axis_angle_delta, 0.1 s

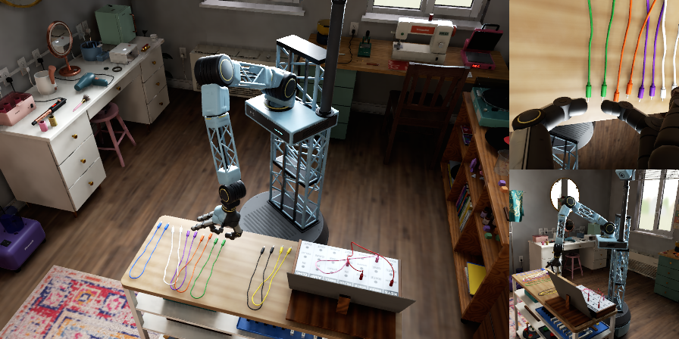R 590 279 63, 13 -16 -98, 59 -78 20, 20, tips 0 -23 158, 30 124 157, 0 21 160, -30 122 159. Base. Camera 1189 1318 1410, -46 -62 -63, -80 60 0

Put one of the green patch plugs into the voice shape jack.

position: 0.0 0.0 -2.0; gripper: 2.0; thumb: 0.0 0.0 0.0; index: 0.0 0.0 0.1; middle: 0.0 0.0 0.0; ring: 0.0 0.3 -0.3
